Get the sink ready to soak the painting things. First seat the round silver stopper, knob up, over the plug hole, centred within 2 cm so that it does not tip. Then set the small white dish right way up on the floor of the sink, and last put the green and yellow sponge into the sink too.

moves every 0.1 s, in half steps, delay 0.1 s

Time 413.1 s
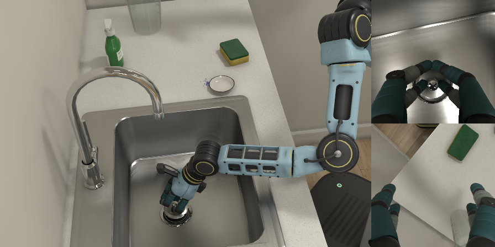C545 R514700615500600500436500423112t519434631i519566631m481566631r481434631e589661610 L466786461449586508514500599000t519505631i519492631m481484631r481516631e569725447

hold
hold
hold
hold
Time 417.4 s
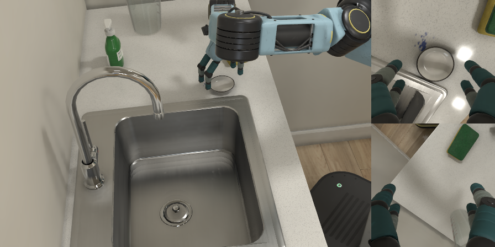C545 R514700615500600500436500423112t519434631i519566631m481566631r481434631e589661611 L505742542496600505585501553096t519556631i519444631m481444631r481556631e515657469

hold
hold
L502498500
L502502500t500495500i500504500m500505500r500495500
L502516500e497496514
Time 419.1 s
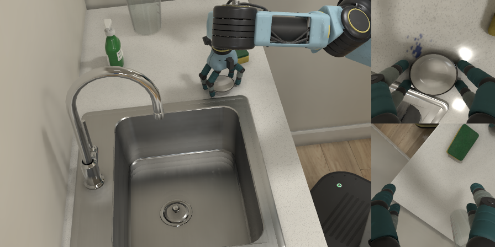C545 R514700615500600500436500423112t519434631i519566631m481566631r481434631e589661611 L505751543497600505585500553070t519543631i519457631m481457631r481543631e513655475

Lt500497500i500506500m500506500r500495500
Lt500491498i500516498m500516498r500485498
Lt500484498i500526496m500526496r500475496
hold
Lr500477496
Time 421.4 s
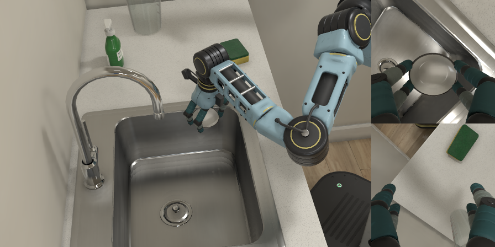C545 R514700614500600500436500423112t519434631i519566631m481566631r481434631e589661610 L493748501488598515569497573060t519538631i519462631m481463631r481537631e551707438

L499620471496454499500
L502616482491454494500
L504612493488456489500e487532528
L507608498489460487500
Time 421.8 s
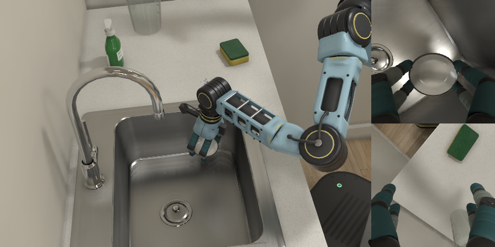C545 R514700615500600500436500423112t519434631i519566631m481566631r481434631e589661610 L492769495485598511547497588060t519538631i519462631m481463631r481537631e558713439

L508600502491468487500
L508588502492476490500
L504570501495486495500
L504550501497492497500
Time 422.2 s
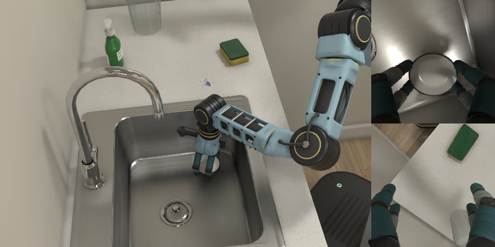C545 R514700615500600500436500423112t519434631i519566631m481566631r481434631e589661611 L492787494492600503528499596060t519538631i519462631m481463631r481537631e555718445

L504528501
hold
hold
hold
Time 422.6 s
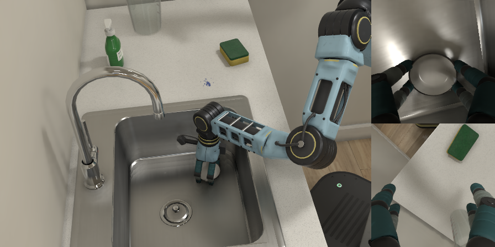C545 R514700615500600500436500423112t519434631i519566631m481566631r481434631e589661611 L492793494494600501525500597060t519538631i519462631m481463631r481537631e554720447

hold
L502500499t500493500i500512499m500512499r500489499
L502498499t500499500i500499500m500499500r500499500
L502496499t500502500i500498500m500498500r500502500
Lt500504500i500496500m500496500r500504500
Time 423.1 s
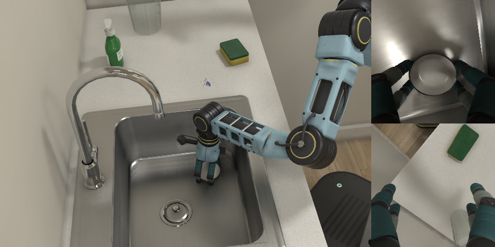C545 R514700615500600500436500423112t519434631i519566631m481566631r481434631e589661610 L492793494494600501525500597062t519539631i519461631m481461631r481538631e554720447

Lt500510500i500491500m500491500r500511500
Lt500510500i500491500m500490500r500511500
Lt500505500i500495500m500494500r500507500
Lr500502500
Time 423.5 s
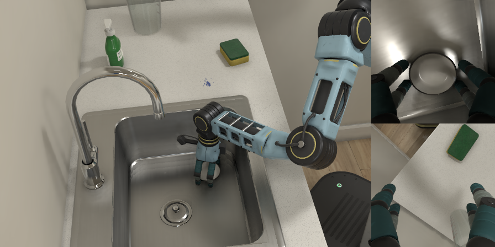C545 R514700615500600500436500423112t519434631i519566631m481566631r481434631e589661610 L492793494493600501525500597079t519548631i519453631m481453631r481547631e554720447

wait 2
R509500504500508500500 L504474499t499503500i500497500m500497500r500503500
R512500509500518500500 L504448499500502498500e498488491
R519500517500532500500 L503414497499508494500m500497500e487476485
R524498520500540502500 L501390494497514489500t500501500e475468484
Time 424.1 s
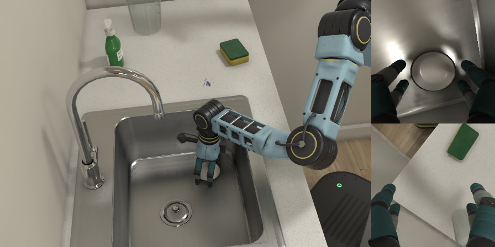C545 R514700615501600500433500425112t519434631i519566631m481566631r481434631e589661612 L492789494493600502525500597085t518551631i519450631m481450631r481551631e554719445

R525498523500546502500 L499372494493520486500e460460486
R525498525500546500500 L499366498492526484500e450456492
R523500522500544500500 L499364506492532482500e435438495
R520500519500538500500 L500366516492536482500e422408491
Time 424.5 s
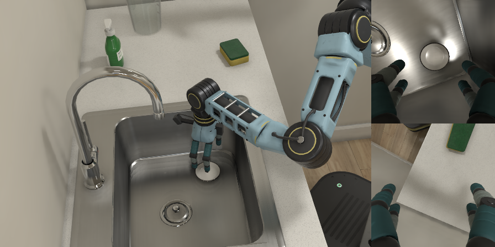C545 R517700619500600500417500445112t519434631i519566631m481566631r481434631e593662619 L492770493500600499535501594087t518552631i519449631m481448631r481552631e550713443

R517500514500530500500 L506376543495540488500e417394496
R516500512498522500500 L514392567499544494500e420400509
R511498507498514500500 L524416596506542501500
R507498504 L530438612513538507500e438424526
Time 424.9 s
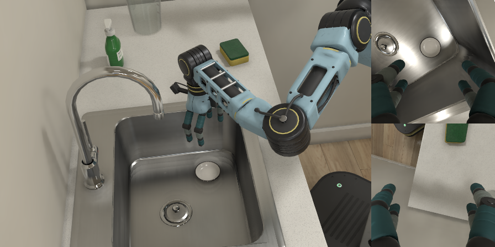C545 R520700622500600500407500462112t519434631i519566631m481566631r481434631e595662622 L493749499506600495556501583087t518552631i519449631m481448631r481552631e537698442

L535460620518534511500e448460537
L536474622521530513500
L537482626523528514500
L540484633521526513500
